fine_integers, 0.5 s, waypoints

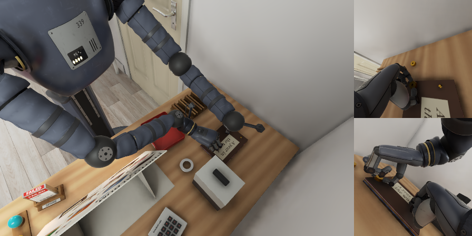R 572 123 21, 52 5 -85, 85 6 52, 0, tips 21 44 80, 17 51 125, 6 44 75, -10 40 66, -22 39 60. L 583 245 14, 0 0 -100, 22 -98 0, 8, tips 17 -31 106, 17 -65 108, 7 -44 74, -10 -40 66, -21 -39 60. Base. Camera 575 -278 743, -25 51 -82, 87 49 3
57214,12272,2103,18543,19902,5745,0,2131,4412,8018,1667,5082,12531,611,4381,7460,-988,4047,6642,-2231,3863,5983,58295,24508,1401,31208,3405,52,831,1710,-3095,10636,1747,-6486,10778,669,-4366,7370,-983,-4007,6593,-2142,-3918,5960,0,0,0

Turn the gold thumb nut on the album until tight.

57254,11757,346,18674,19997,5378,0,2118,4459,8012,1654,4631,12344,636,4383,7435,-990,4012,6643,-2229,3864,5974,58516,24567,1260,31309,2761,-55,0,1948,-4934,9577,2170,-4444,9583,670,-4366,7119,-983,-4007,6343,-2092,-3918,5710,4,0,2
